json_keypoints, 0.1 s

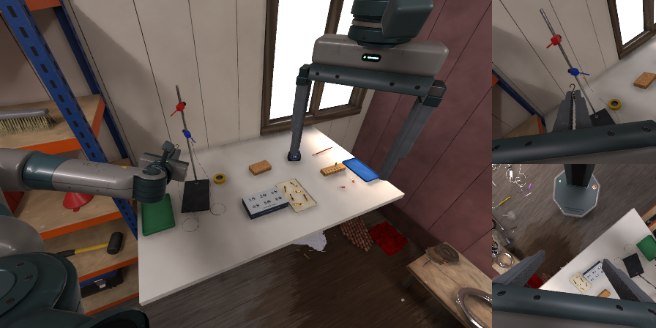R 441 39 550, 0 0 -100, 0 100 0, 128. L 548 543 319, 80 51 -31, 43 -86 -29, 6. Camera 131 43 757, 69 36 -63, 47 -88 0
{"right": {"points": [441.0, 39.1, 670.4, 440.7, -35.1, 550.6, 440.9, 112.9, 550.3]}, "left": {"points": [452.3, 482.1, 357.2, 554.1, 531.9, 315.7, 542.8, 554.4, 323.3]}}

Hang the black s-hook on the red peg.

{"right": {"points": [440.7, 38.9, 670.5, 440.5, -35.1, 550.6, 440.8, 112.9, 550.5]}, "left": {"points": [462.3, 509.9, 387.8, 568.7, 565.2, 376.3, 558.0, 582.3, 378.0]}}
